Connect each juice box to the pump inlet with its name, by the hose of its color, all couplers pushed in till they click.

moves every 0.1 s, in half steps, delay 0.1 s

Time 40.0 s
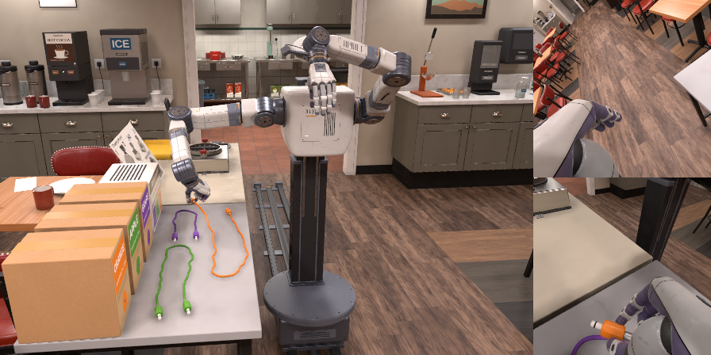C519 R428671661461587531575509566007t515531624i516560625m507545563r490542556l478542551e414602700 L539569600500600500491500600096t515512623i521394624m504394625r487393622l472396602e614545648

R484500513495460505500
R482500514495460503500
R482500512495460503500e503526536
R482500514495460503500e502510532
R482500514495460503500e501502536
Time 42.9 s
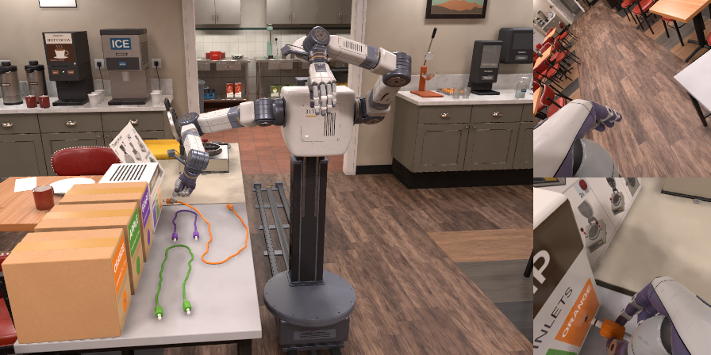C519 R407674667452583472488526596007t516531624i516560625m507545563r490542556l478542551e419614733 L539569600500600500491500600096t515512623i521394624m504394625r487393622l472396602e614545648

R484500499
R485500499
R492500500
hold
hold
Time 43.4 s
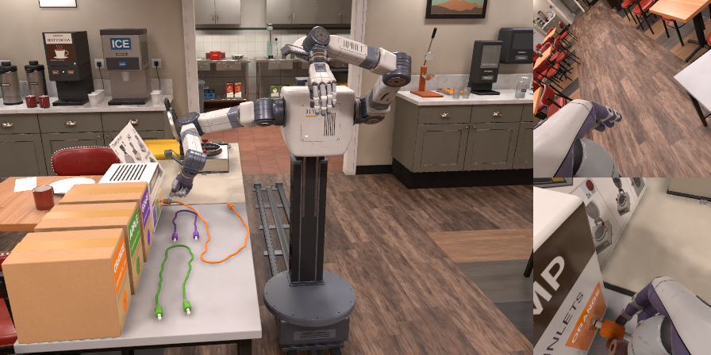C519 R404674667453583471488526596007t516531624i516560625m507545563r490542556l478542551e420613734 L539569600500600500491500600096t515512623i521394624m504394625r487393622l472396602e614545648

hold
R500496500t501524491i504477491r499501500
R500494500t503536483i507466482l501500501
Rt504539480i508463479
R498498500t504540480i508462479
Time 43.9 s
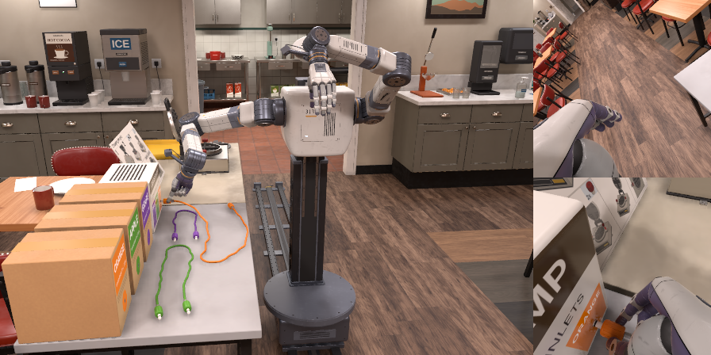C519 R404673667453583471488526596006t516531624i516560625m507545563r490543556l478542551e420613734 L539569600500600500491500600096t515512623i521394624m504394625r487393622l472396602e614545648

R496498501i508462478r500500499
R494498499l500500499
R491498498
R489498494
R488498492
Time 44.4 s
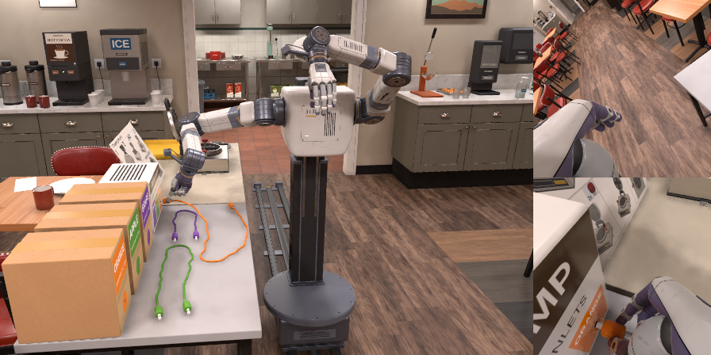C519 R403673667453583471488526596006t515532624i515561625m507545563r490543556l478542551e420613734 L540569600500600500491500600096t515512623i521394624m504394625r487393622l472396602e614545648

R488500490
R490500490
R489496488
R485496487500502502500
R482496483t504536481
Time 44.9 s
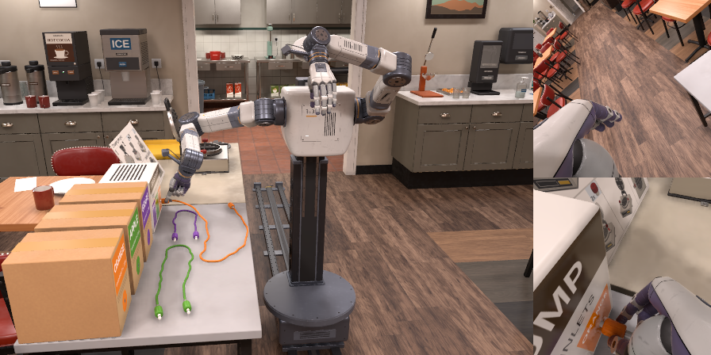C519 R402673666453584472488526596005t515534623i515563626m507545563r490543556l478542551e419613733 L540569600500600500491500600096t515512623i521394624m504394625r487393622l472396602e614545648

R478498482498502500500
R476498482i509456476
R476498484498500502500
R479500486t509530485
R481500487
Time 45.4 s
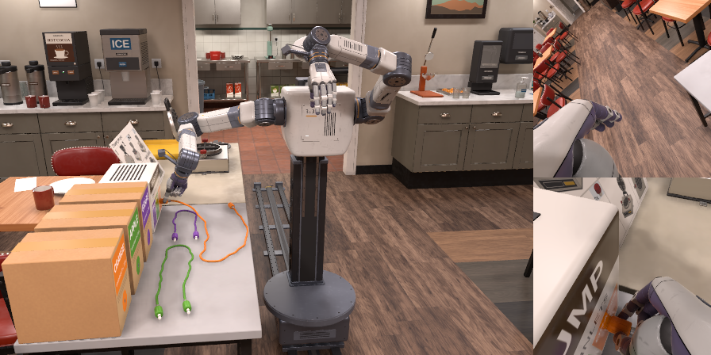C519 R399673665453584473491525596002t511540621i514569626m507545563r490543556l478542551e418613730 L540569600500600500491500600096t515512623i521394624m504394625r487393622l472396602e614545648

hold
R482500489
hold
hold
hold
R497500495
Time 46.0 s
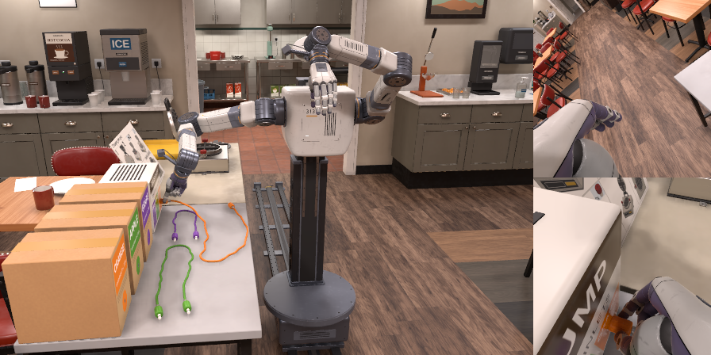C519 R399673664453584474491525596001t510541621i514570626m507545563r490543556l478542551e418613730 L540569600500600500491500600096t515512623i521394624m504394625r487393622l472396602e614545648

R508500500
R508500500t508528484
hold
hold
R503500504t504523489i506462485
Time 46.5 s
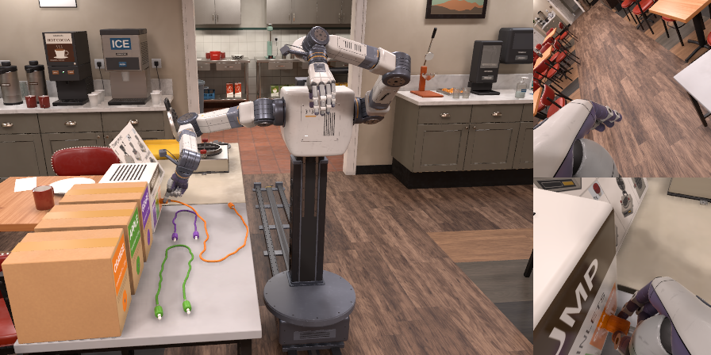C519 R400673665452583473490526596002t513540622i515569626m507545563r490543556l478542551e418613731 L539569600500600500491500600096t515512623i521394624m504394625r487393622l472396602e614545648

R502502508500500500500t501508497i501486497
R500502510t500499500i500502500
R502500510t500499500i500505500
R512482508t500498499i500507500
R520464498502498500500t501488500i500508499m500499505r500498504l500498504
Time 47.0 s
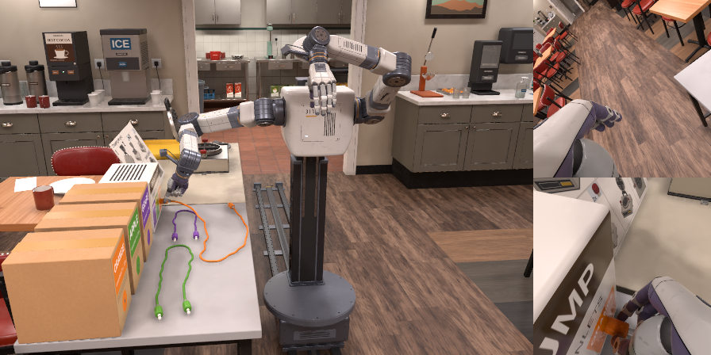C519 R400673666452583472490526596008t513535623i515571626m507545563r490543556l478542551e419613733 L540569600500600500491500600096t515512623i521394624m504394625r487393622l472396602e614545648

R530460465504492501500t502485501i500502499m500500506r500499504l500499503
R534468428509486502500t502488502i500499499m500500506r500498507l501498506
R535480401513482502500i500497500m500500506
R533490391515480501500r500500504l500500503e477444366
R533494389515476503500m500499504r500500502l500500502e492424357
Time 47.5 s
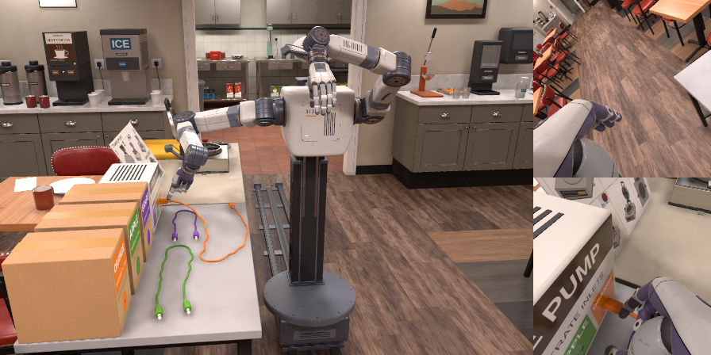C519 R407665654453584473482521596023t514521624i515573625m507545570r490541562l479540556e415608718 L539569600500600500491500600096t515512623i521394624m504394625r487393622l472396602e614545648

R532494394513472504500r500500502l500500502e507400354
R528492415509468504500e517400384
R522494438507464503500r500500502e520420425
R515492462504460501500e514444467
R512494479504460499500l501499501e507466493
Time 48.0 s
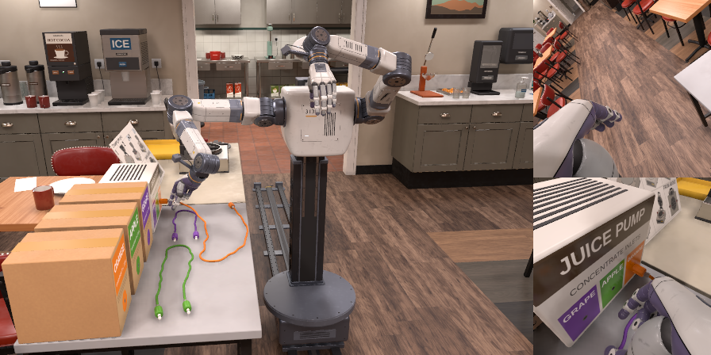C519 R415664630457585470457510590022t515521624i515573626m507543574r490541565l478540559e416586686 L540569600500600500491500600096t515512623i521394624m504394625r487393622l472396602e614545648

R511496485502460500500e504470501
R511496484502460502500e507460496
R511496484502460502500e514446491
R511496484502460502500e522434485
R509494484502460502500e529426480
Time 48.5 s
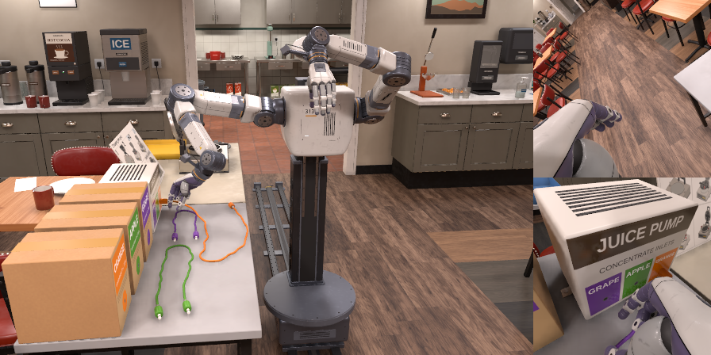C519 R418663625469586460428507569022t515521624i515573626m507543574r490541566l479539560e419575684 L539569600500600500491500600096t515512623i521394624m504394625r487393622l472396602e614545648

R509494484503460504500e533428473
R511494485501462504500e537432472
R511496484500462502500e541438471
R511496484502460502500e547438470
R509494484502460502500e547444470
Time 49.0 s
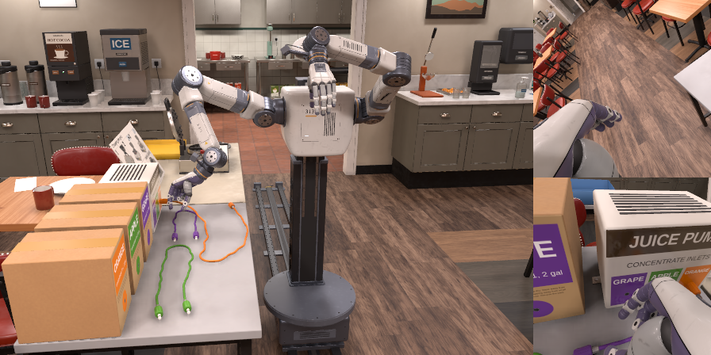C519 R421662621483586452408504540022t515521624i515573626m507543574r490541566l479539560e428558678 L539569600500600500491500600096t515512623i521394624m504394625r487393622l472396602e614545648

R509494484500460502500e547450470
R509494484501462504500e542462473
R509498484503462504500e523478491
R509500484500462502500e502492508
R506518489500472502500e493510497
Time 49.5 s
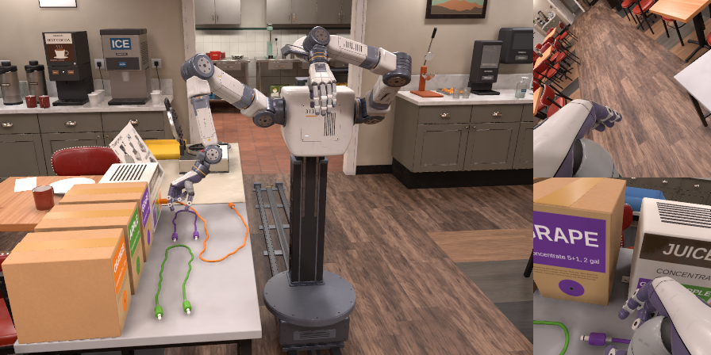C519 R424661616498587450400501506022t515521624i515573626m507543574r490541566l479539560e438547671 L540569600500600500491500600096t515512623i521394624m504394625r487393622l472396602e614545648

R503536493500482502500e494524479
R501530496e498522478
R502512498e498508492
hold
hold
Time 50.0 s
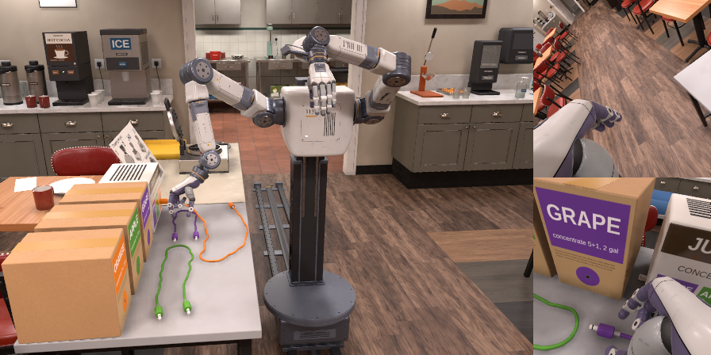C519 R425666614504587451400500491022t515521624i515573626m507543574r490541566l479539560e437550669 L539569600500600500491500600096t515512623i521394624m504394625r487393622l472396602e614545648

hold
R483506485500494500500e504502491
R470514473500488500500e507508482
R468524472500488500500e498518482
R476532480500492498500e496526480
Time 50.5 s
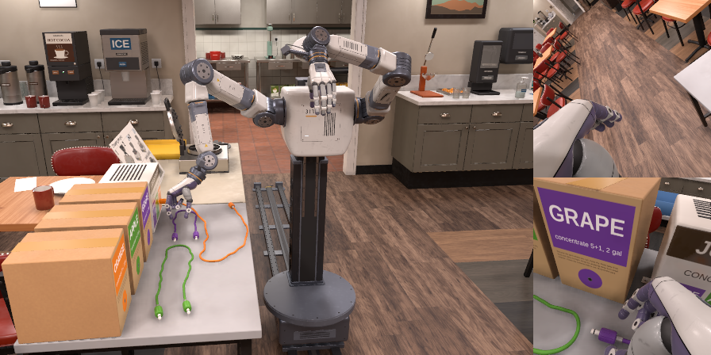C519 R422668611507587451401500486022t515521624i515573626m507543574r490541566l479539560e437552666 L539569600500600500491500600096t515512623i521394624m504394625r487393622l472396602e614545648

R488538490498496498500e499530474
R495540497
R500540500
R500540500
R500540500
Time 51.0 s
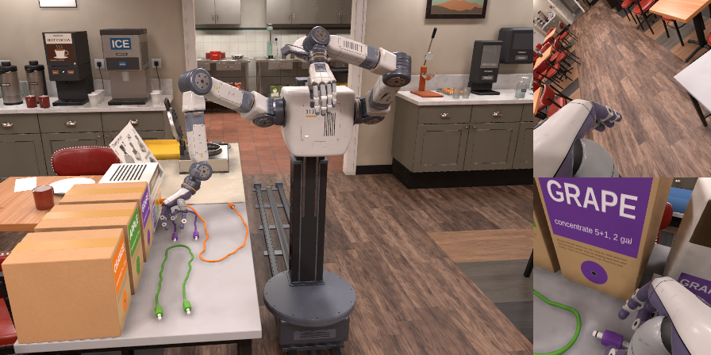C519 R419676609509586450401500484022t515521624i515573626m507543574r490541566l479539560e436559662 L540569600500600500491500600096t515512623i521394624m504394625r487393622l472396602e614545648

R500536500
R500522500
hold
hold
hold
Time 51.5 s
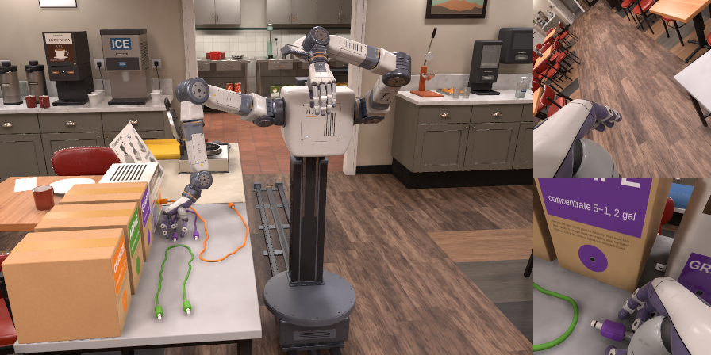C519 R419683609509586450401500484022t515521624i515573626m507543574r490541566l479539560e434566660 L539569600500600500491500600096t515512623i521394624m504394625r487393622l472396602e614545648

Rt501505500i500494500
hold
Rt500504500i500494500
Rt500504500i500494500
Ri500494500
Rt500503500i500494500
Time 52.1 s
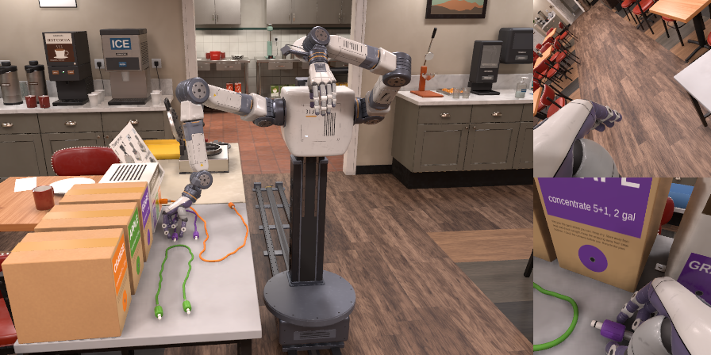C519 R419683609509586450401500484014t515526624i515566626m507543574r490541566l479539560e434566660 L539569600500600500491500600096t515512623i521394624m504394625r487393622l472396602e614545648

Rt500504500i501493500
Rt500504500i500497500
Rt500504499i501494498r500500499
Rt501512497i502487495m500500498r500500497l500500498
Rt502519494i504480492m500500497l501500497
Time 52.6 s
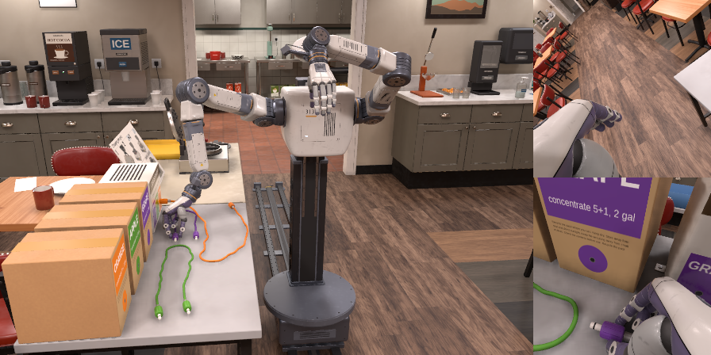C519 R419683609509586450401500484009t515529625i515561626m507544574r490541566l479539560e434566660 L539569600500600500491500600096t515512623i521394624m504394625r487393622l472396602e614545648

Rt502520493r500500497
Rt502521493i503481493m500500497r500500497l501501497
Ri502480492m500500497r500500497
Rm500500497r500500497l500500498
Rm500500497r500500497l500500498
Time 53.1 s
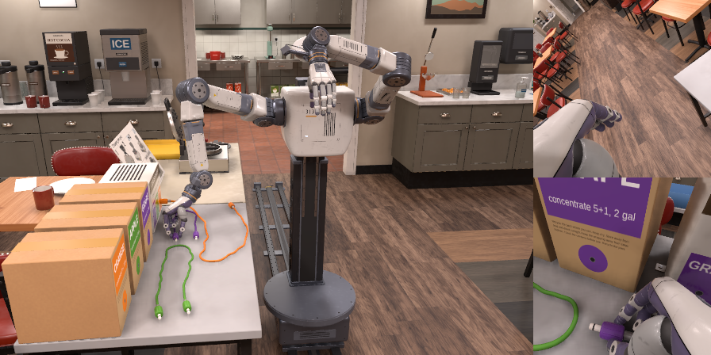C519 R419683609509586450401500484007t515530624i517560626m507544570r490540562l479540556e434566660 L539569600500600500491500600096t515512623i521394624m504394625r487393622l472396602e614545648

hold
Rt503520494m500500497r500501497l500501498
R500488502
R499466504500502500500t504520493m500500497r500501498l500501498
R499450515502510500500
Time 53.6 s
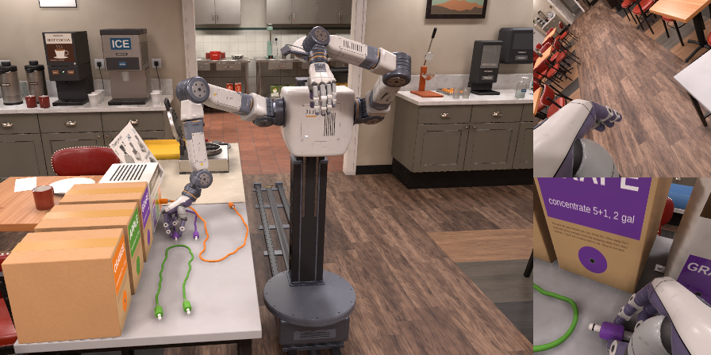C519 R419682609509586450401500484007t515530624i518559626m507544565r490541558l479540553e434565661 L539569600500600500491500600096t515512623i521394624m504394625r487393622l472396602e614545648

R500440533502522498500
R501444545501532494500m500501499r500501499l500501499
R501454545499538494500e525448513
R499468537499538494500
R500482529501538494500
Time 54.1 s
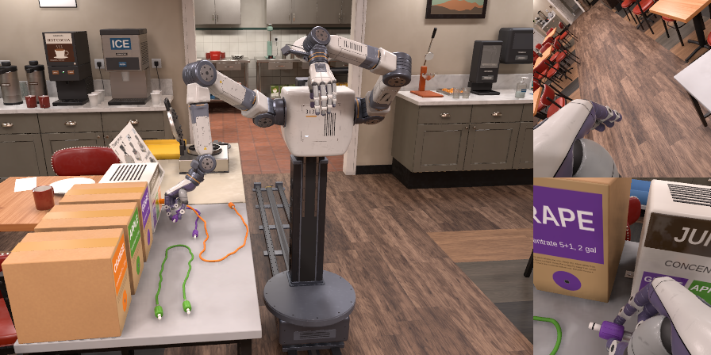C519 R419668618500586449400504507007t516530624i518559626m507545563r490542556l478542551e440551663 L540569600500600500491500600096t515512623i521394624m504394625r487393622l472396602e614545648

R500494520501538494500e518488488
R503502514499538494500e499504496
R502504510499538494500e490510500
R502506510499538494500e490512500
R502506510497538495500t504520494r499501499e481518508
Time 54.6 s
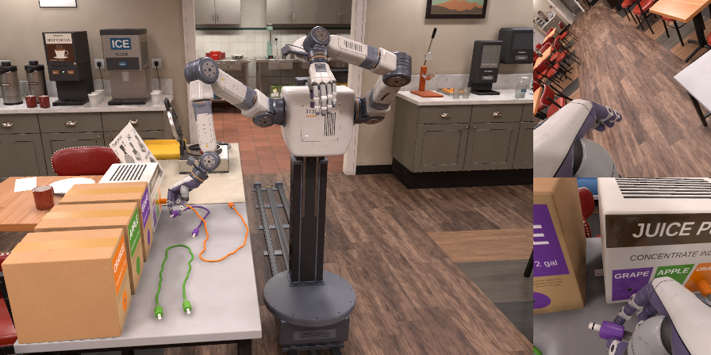C519 R419667623487586450409510540007t516530624i518559626m507545563r490542556l478542551e442548663 L539569600500600500491500600096t515512623i521394624m504394625r487393622l472396602e614545648

R502506510497538495500e478520511
R502504508497538495500e486516503
R502504508497538495500
R502506510497538495500
R502504510495538497500
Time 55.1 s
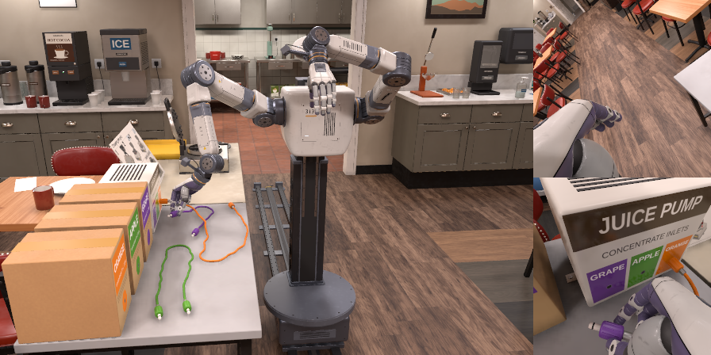C519 R419669625475585454428515568007t516530624i518559626m507545563r490543556l478542551e439552664 L539569600500600500491500600096t515512623i521394624m504394625r487393622l472396602e614545648

R502506510495538497500
R500504508495538497500t505521493
R500504508495538497500
R502504508495538497500
R502506510495536497500
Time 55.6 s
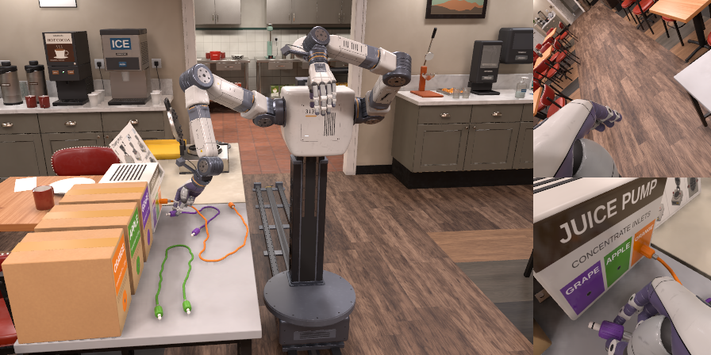C519 R418670628463584461455520587007t517530624i518559626m507545563r490543556l478542551e437555663 L539569600500600500491500600096t515512623i521394624m504394625r487393622l472396602e614545648

R502506510495538497500
R497506507493538497500
R489508506493536497500
R475512505496528499500
R459516500498516498500
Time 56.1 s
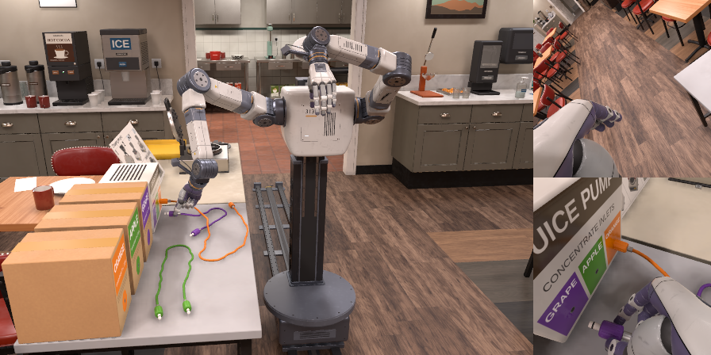C519 R417672630453584471486525596007t517530624i518559626m507545563r490543556l478542551e435560663 L539569600500600500491500600096t515512623i521394624m504394625r487393622l472396602e614545648

R463514497
R479506498500502500500
hold
hold
R500500500
